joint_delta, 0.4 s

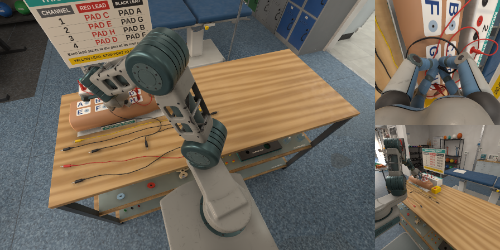R joints -6 -44 17 114 27 25 80, 608 262 941, 53 0 -85, 59 -72 37, 6, tips 0 -10 155, 16 0 156, 0 15 156, -10 0 154. Torso joints 566. Base. Head -18 56. Camera 6 140 1527, 53 -17 -83, -31 -95 0

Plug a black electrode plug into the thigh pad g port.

R529464526487500492510494t500512493i475500485m500475485r520500487 B500500500 E501500
